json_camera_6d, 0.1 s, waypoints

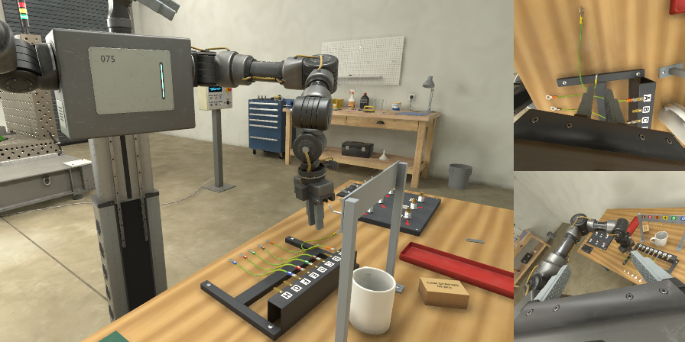R -188 -355 713, 83 40 38, 12 53 -84, 110. L 154 135 849, 12 95 29, 45 21 -87, 20. Camera 457, 0 -96 -27
{"right": {"position": [-0.188, -0.355, 0.713], "rotation": [0.540, -0.743, -0.395, 0.124, 0.535, -0.836], "gripper": 0.110}, "left": {"position": [0.154, 0.135, 0.849], "rotation": [0.885, -0.236, 0.403, 0.451, 0.210, -0.868], "gripper": 0.020}}

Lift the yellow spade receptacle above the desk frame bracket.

{"right": {"position": [-0.188, -0.355, 0.714], "rotation": [0.540, -0.743, -0.395, 0.124, 0.535, -0.836], "gripper": 0.110}, "left": {"position": [0.153, 0.134, 0.853], "rotation": [0.836, -0.250, 0.489, 0.542, 0.230, -0.808], "gripper": 0.020}}
